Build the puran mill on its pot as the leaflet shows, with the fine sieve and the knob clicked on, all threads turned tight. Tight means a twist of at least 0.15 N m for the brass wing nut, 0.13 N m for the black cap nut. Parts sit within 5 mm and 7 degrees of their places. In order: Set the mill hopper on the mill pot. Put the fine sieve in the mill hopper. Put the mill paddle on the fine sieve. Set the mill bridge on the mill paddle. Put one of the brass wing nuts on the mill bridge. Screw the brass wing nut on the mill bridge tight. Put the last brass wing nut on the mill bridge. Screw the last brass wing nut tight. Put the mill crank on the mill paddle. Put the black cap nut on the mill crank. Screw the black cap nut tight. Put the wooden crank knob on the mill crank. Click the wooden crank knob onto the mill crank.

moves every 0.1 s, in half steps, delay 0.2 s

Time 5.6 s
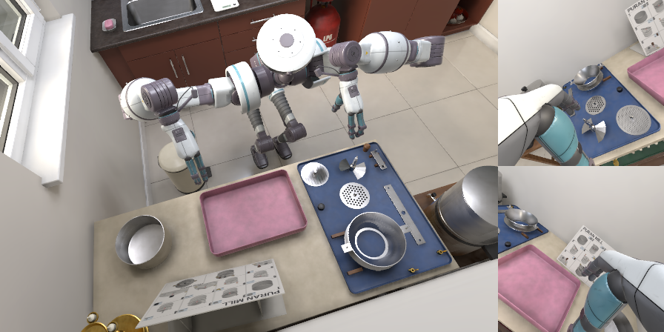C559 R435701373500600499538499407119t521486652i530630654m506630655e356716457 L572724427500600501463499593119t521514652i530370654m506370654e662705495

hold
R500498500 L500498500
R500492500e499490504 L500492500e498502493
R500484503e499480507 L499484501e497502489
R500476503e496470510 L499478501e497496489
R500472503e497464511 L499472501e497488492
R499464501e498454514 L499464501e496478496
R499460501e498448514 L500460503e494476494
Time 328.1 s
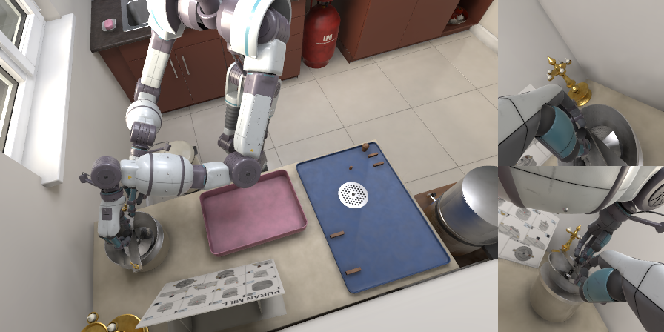C559 R371740359488591460474458413000t545596617i540636649m508550580e349744505 L370730322500600500504500600022t521464653i530422655m506422654e471724377

Lt501496499i500504499m500501500
Lt501487496i499508497m500502498
Lt502479494i499513496m500505497
L500502500500520500500t502478493i499514495m500506497
L499502501500558500500t502480494
L501504501501588499500e586492468
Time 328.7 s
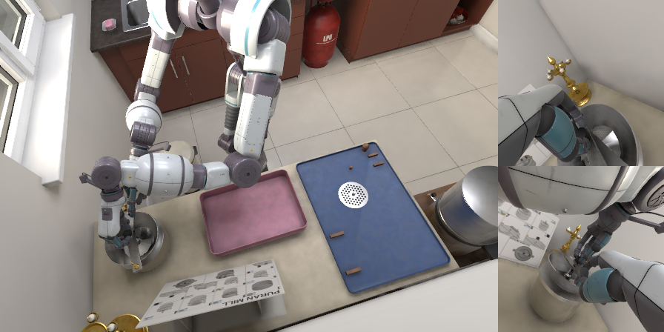C559 R371740359488591459474458413000t545596617i540636649m508550580e349744505 L370730322500600500509500600018t521462653i530423654m506424654e472724377

L504504501501600499500
L504504501503602500500
L501504501501602501500
L503504500503600503500
L503504500504600501500
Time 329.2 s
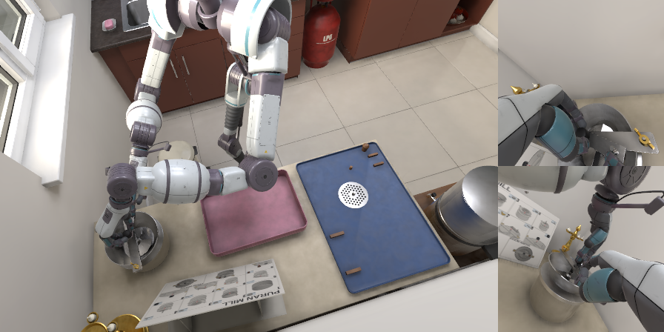C559 R371740359488591459474458413000t545596617i540636649m508550580e349744505 L370730323502600499579499561018t521462653i530423654m506424654e490719369

L503504500503594500500
L501504499503580500500
L501504499503568500500
L501504499503562500500
L501504499503550500500
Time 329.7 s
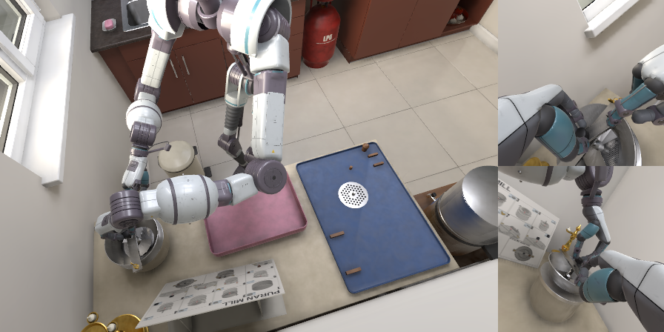C559 R371740359488591459474458413000t545596617i540636649m508550580e349744505 L371730323501600499600499497018t521462653i530424654m506424654e492710362

hold
hold
Ri500500501 L500504500500502500500
hold
hold
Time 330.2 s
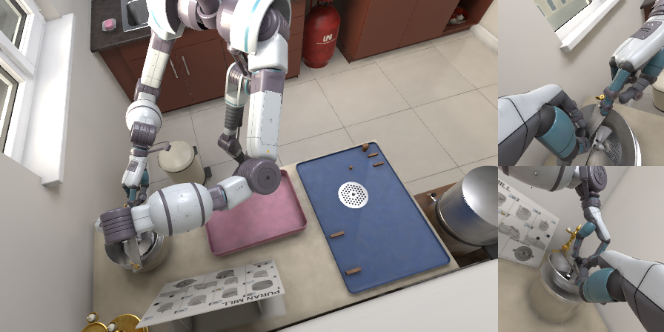C559 R371740359488591459474458413000t545596617i540636649m508550580e349744505 L371730323500600500595500470018t521462653i530423654m506424654e488707360

Ri500501500 L501504499501522499500
Ri501502499 L501506499501542499500
L501506499501554499500
Ri500503499 L501504499501552499500
Ri499501499 L500504500501534499500
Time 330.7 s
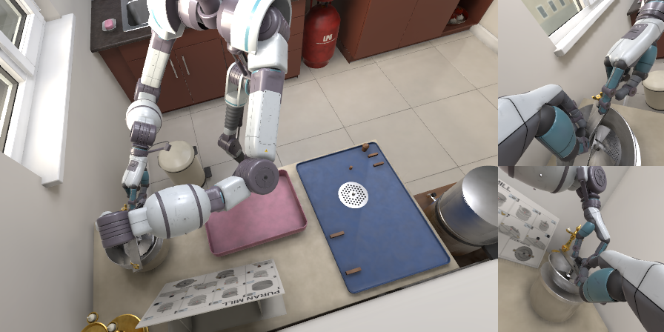C559 R371740359488591459474458413000t545596617i541637650m508550580e349744505 L371730323500600500588500453018t521462653i530423654m506424654e483704359

Ri499501499
R500500500500500500500i499501499 L501506501499504499500
Ri498499500
L500504500t499480494
Ri498498501 L501504499501504499500
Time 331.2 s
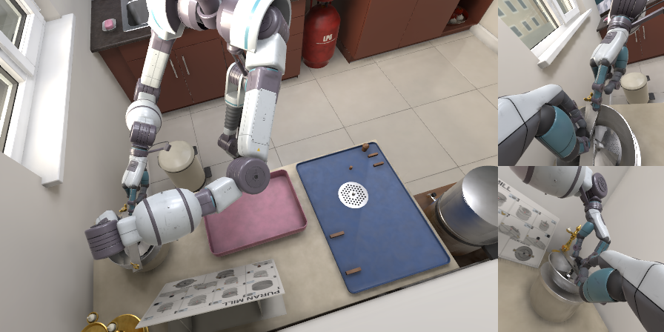C559 R371740359488591460474458413000t545596617i541638649m508550580e348744505 L371730323500600499577499436018t523462653i529423654m506425654e479701358

L501506499501522499500
L501506499501540499500
L500504497501552499500
Ri498499500 L500506497500552497500
L501504499499536499500
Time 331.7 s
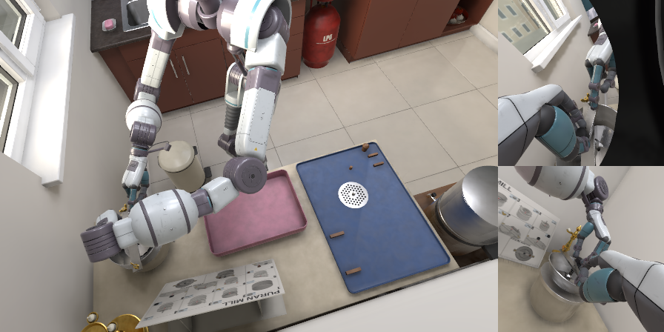C559 R371740359488591459475458413000t545596617i541637649m508550580e348744505 L371730323500600500564500423018t523462653i529423654m506425654e473697358

Lt497481494i500515495
hold
Ri498498501
hold
L500506500501504499500t496482494
